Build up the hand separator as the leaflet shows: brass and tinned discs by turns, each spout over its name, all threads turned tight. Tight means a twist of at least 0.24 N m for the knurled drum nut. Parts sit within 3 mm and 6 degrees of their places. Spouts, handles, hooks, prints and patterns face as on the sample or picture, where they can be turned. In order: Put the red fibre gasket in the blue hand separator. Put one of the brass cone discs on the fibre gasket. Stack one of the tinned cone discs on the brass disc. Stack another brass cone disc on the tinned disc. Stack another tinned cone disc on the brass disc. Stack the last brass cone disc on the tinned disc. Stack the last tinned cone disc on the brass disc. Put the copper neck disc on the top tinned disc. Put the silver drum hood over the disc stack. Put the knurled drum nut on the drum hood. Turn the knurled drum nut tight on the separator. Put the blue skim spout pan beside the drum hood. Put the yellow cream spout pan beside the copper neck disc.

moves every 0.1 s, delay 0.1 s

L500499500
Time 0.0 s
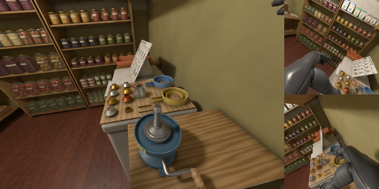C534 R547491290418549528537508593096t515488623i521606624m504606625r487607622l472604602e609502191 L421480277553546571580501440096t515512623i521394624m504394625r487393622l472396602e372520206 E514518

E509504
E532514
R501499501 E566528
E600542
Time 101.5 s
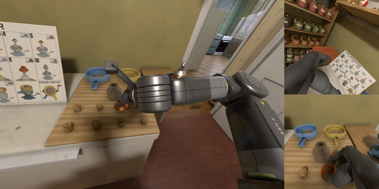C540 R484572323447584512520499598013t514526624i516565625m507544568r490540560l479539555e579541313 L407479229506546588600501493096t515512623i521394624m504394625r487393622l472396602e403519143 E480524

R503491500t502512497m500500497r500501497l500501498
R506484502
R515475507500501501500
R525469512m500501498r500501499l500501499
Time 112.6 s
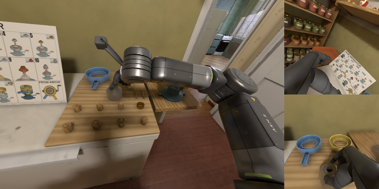C540 R474563340445582514522498598021t515521624i515569625m507544566r490541559l479540553e572539315 L407479229506546588600501493096t515512623i521394624m504394625r487393622l472396602e403519143 E480524

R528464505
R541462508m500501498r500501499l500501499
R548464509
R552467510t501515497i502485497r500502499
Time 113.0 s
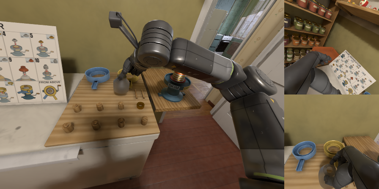C540 R485550343445582514522498597010t516528623i516562624m507544563r490541557l478541551e579535312 L407479229506546588600501493096t515512623i521394624m504394625r487393622l472396602e404519143 E480524

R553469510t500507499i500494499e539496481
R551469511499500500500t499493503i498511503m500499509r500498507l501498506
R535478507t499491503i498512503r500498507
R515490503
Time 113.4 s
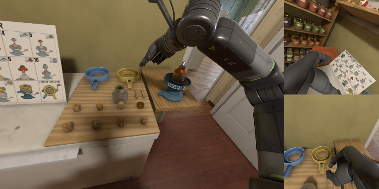C540 R504538347445582514522499597004t516533623i516560624m507543567r490541560l479540554e594534305 L407478228506546588600501493096t515512623i521394624m504394625r487393622l472396602e403519143 E480524

Rr500500502
Rm499500502r500500502l500500502
R499500499t500497500i500503500m499500502r500500502
R495503497t500492500i500508500m500500502r500500502l500500502
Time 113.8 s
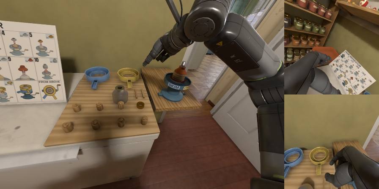C540 R506537347445582513522499598013t515527624i515567625m506543572r490540564l479539558e597534303 L407478228506546588600501493096t515512623i521394624m504394625r487393622l472396602e404519143 E480524

R488509493t500487500i500513500m500500502r500500502
R478517489500501500500t500485500i500515500
R470523486
R464528484500501499500
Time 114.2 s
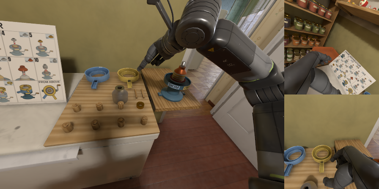C540 R500541344445582514523499597034t515513625i515581626m506543574r490540566l479539559e594534305 L407478228506546588600501493096t515512623i521394624m504394625r487393622l472396602e403519143 E480524

R462530483500501499500
R464528483
R469524485500502500500
R477518488
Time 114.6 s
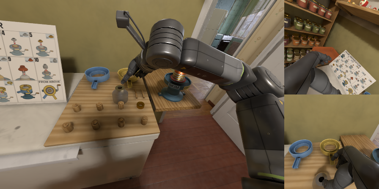C540 R486553338446583514524499597039t515510624i515584625m506543574r490540566l479539559e583535310 L407478228506546588600501493096t515512623i521394624m504394625r487393622l472396602e404519143 E480524

R485512492
hold
R499501499
hold
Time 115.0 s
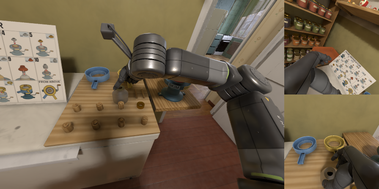C540 R481557336446583515525499597039t515510624i515584625m506543574r490540566l479539559e577536313 L407478228506546588600501493096t515512623i521394624m504394625r487393622l472396602e404519143 E480524

hold
R501502499
R502506499
R502511499
R502513499
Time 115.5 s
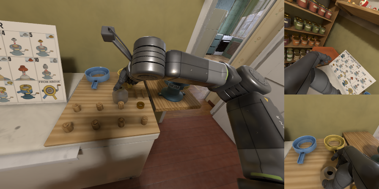C540 R481559336446583515525499597039t515510624i515584625m506543574r490540566l479539559e577536313 L407478228506546588600501493096t515512623i521394624m504394625r487393622l472396602e404519143 E480524

R501513499
R501510499e502502500
R501506499
hold
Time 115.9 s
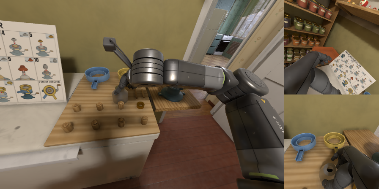C540 R481564335446583515525499597039t515510624i515584625m506543574r490540566l479539559e577538313 L407478228506546588600501493096t515512623i521394624m504394625r487393622l472396602e404519143 E480524

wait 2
Rt500507500i500494500
Rt500512500i500489500
Rt500512500i500488500
Rt500510500i500488500
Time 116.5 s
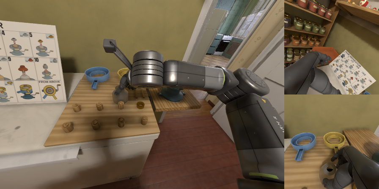C540 R481564335446583515525499597028t515517625i515577626m506543574r490540566l479539559e578538313 L407478228506546588600501493096t515512623i521394624m504394625r487393622l472396602e404519143 E480524

Rt500500499i500498500
Rt501505499i501493499m500500498r500500498l500500499
Rt501512497i501487497m500500497r500500497l500500497
Rt502517496i502483495m500500497l501500497
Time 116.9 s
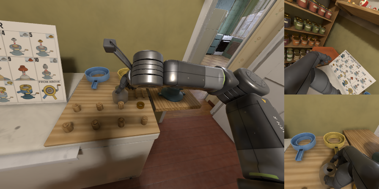C540 R481564335446583515525499597022t515520624i515572626m506543574r490540566l479539559e578538313 L407478228506546588600501493096t515512623i521394624m504394625r487393622l472396602e404519143 E480524

Rt501517496m500500497r500500497
Rt501519496i502482496m500500497r500500497l501501498
Ri502482496m500500497l500500498
Rm500500497r500500497l500500498
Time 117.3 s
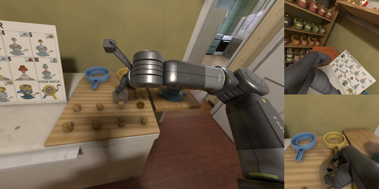C540 R481564335446583515525499597020t515522624i515570625m506543570r490540562l479540556e578538313 L407478228506546588600501493096t515512623i521394624m504394625r487393622l472396602e404519143 E480524

Rt502518496m500500497l500500498
R501497500m500500497r500500497l500501498
R502491500
R504482500m500501497r500501498l500501498
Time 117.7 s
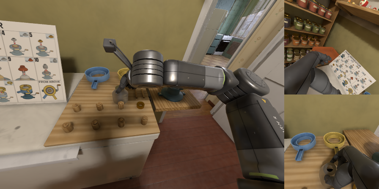C540 R481564335446583515525499597020t515522624i515571625m506543566r491540559l479540553e578538313 L407478228506546588600501493096t515512623i521394624m504394625r487393622l472396602e404519143 E480524

R510470502
R518461505
R530459509m500501499r499501499l500501499
R539461511
